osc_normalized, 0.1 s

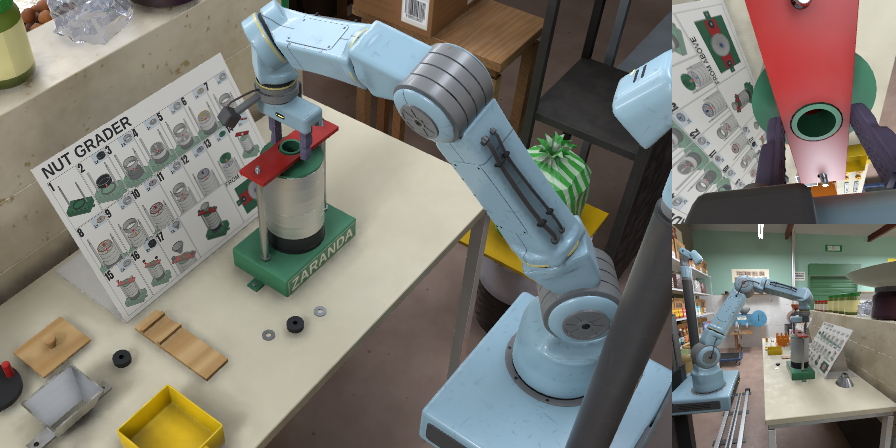R 580 80 250, 0 1 -100, -100 -1 0, 51. Base. Camera -158 844 1091, 45 -55 -70, -78 -63 0

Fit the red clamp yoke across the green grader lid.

[0.000, 0.001, -0.015, 0.000, 0.000, 0.000, -0.16, 0.000, 0.000, 0.000]
